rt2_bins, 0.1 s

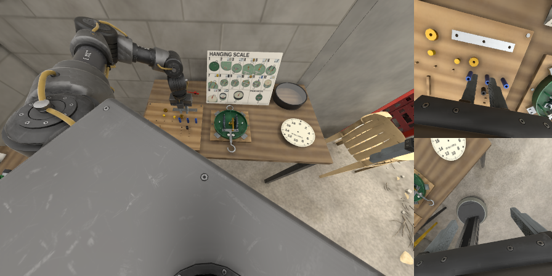R 422 -300 408, 0 0 -100, 0 -100 0, 110. L 441 428 81, 1 0 -100, 52 -86 0, 24. Base. Head 34 63. Camera 102 36 725, 37 26 -89, 56 -83 0

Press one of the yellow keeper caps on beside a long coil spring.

0 128 128 128 128 128 128 0 120 145 128 128 128 128 200 128 128 128 128 128
